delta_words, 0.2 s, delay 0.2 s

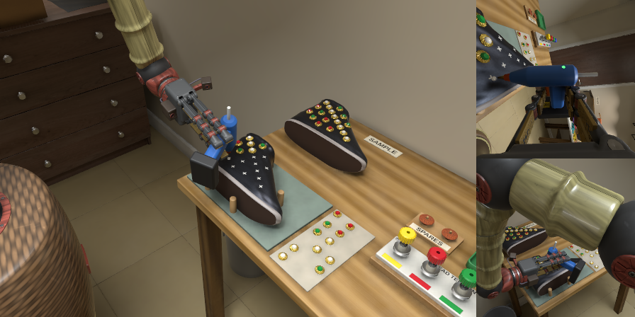R -40 515 686, 59 23 -77, 2 -96 -27, 38. Camera 694, 0 63 78, 100 0 0

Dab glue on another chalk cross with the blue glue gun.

R right 1 up 16 tipaway 0 open 15
